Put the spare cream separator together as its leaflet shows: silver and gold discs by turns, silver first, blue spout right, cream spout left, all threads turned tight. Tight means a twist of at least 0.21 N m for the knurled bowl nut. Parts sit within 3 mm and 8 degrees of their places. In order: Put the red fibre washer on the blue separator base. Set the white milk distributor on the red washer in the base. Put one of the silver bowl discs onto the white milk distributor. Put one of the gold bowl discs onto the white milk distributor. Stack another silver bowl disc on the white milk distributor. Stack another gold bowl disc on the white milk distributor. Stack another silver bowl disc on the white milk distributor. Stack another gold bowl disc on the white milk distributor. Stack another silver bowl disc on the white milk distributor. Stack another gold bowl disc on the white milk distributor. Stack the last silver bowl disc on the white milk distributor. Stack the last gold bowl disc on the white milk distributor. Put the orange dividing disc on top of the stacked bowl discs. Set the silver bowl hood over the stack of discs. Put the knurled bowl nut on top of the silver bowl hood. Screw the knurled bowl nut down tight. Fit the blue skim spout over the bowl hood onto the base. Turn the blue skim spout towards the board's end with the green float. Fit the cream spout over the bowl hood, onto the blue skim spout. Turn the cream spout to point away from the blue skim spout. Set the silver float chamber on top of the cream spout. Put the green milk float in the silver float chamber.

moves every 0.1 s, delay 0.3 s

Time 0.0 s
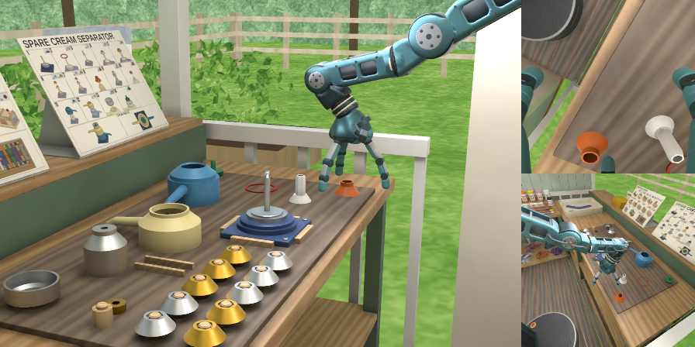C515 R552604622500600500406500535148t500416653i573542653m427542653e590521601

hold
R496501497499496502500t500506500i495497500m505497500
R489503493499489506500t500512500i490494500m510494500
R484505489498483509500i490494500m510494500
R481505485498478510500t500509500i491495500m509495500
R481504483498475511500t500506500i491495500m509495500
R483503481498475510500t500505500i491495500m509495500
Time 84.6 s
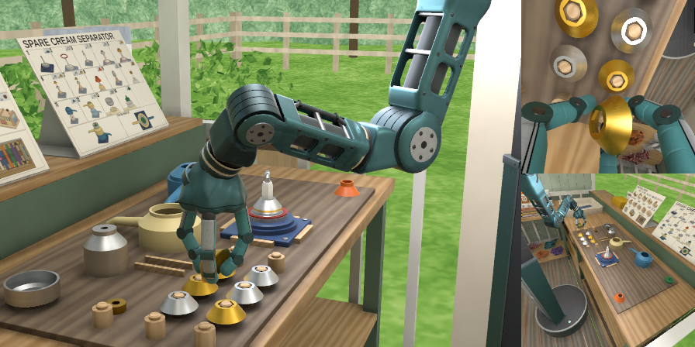C515 R485596479500600499581500441024t500476652i514508652m482510652e556554499

R511488550501510499500i495497500m505497500
R510489550501510499500t500501499i495497500
R510491550500511500500i499500500m505497500
R510492550500511500500m505497499
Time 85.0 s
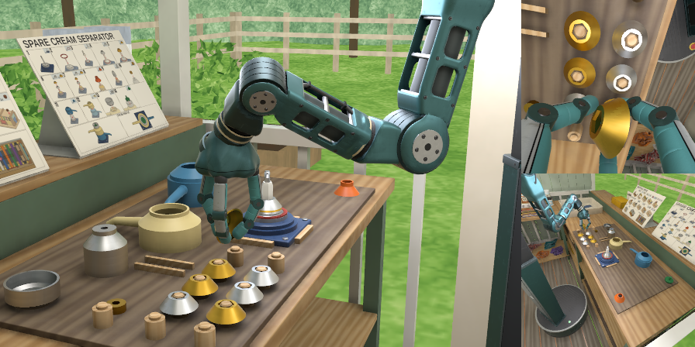C515 R490590500500600500572500431018t500479653i512507653m485508652e561556506

R511492550501511500500m505497499
R511492550501512500500m505497500
R511493550501512500500m504497500
R510495550501511500500i499499499m501500499
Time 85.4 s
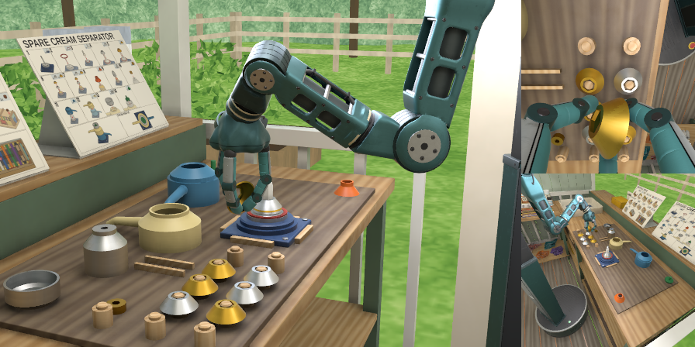C515 R494585522500600499560499420013t500478653i509505653m490506653e563557511

R510495551501511500500t500503499i497498499m501499498
R511496551501511499500
R511497550501510499500i498499499
R511499550501509500500
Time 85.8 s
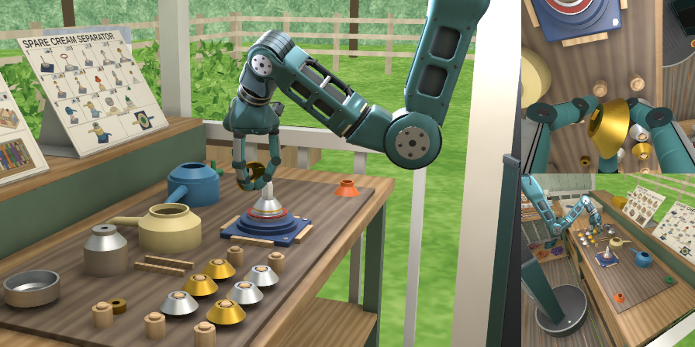C515 R498583544500600499546499411010t500478653i510506653m494504653e562557516

R511501550501509500500
R509503544501507500500
R507507533501505500500
R504508520500503500500
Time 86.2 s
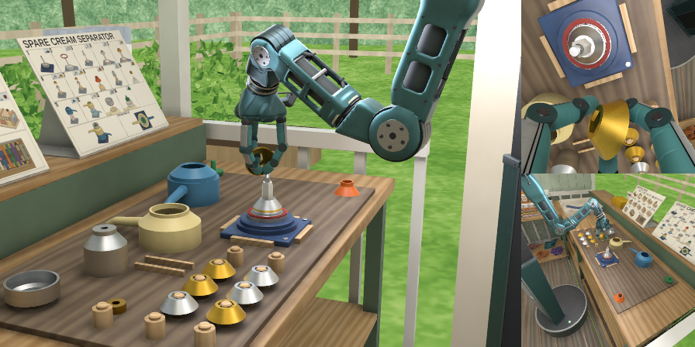C515 R502581566500600499532499405009t500479653i509505652m494504651e559555523

R502504508
hold
R500500499501500500500
hold
